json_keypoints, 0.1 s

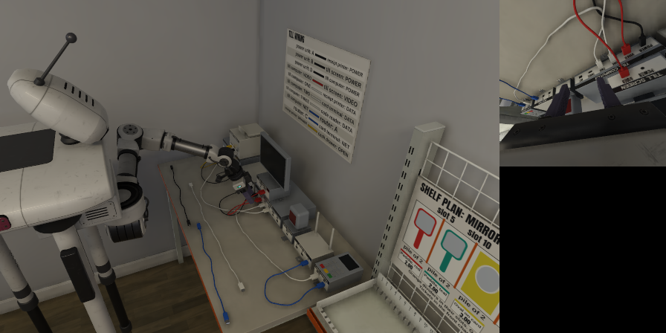R 736 190 951, 43 -15 -89, 35 93 1, 52. Base. Camera 280 -862 1850, 33 77 -55, 92 -39 0
{"arm": {"points": [684.9, 208.4, 1058.0, 723.5, 156.4, 950.8, 749.0, 223.7, 951.5]}, "base": [0.0, 0.0, 0.000]}

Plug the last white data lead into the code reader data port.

{"arm": {"points": [665.8, 175.7, 1054.5, 693.5, 117.5, 947.1, 730.3, 179.2, 947.2]}}
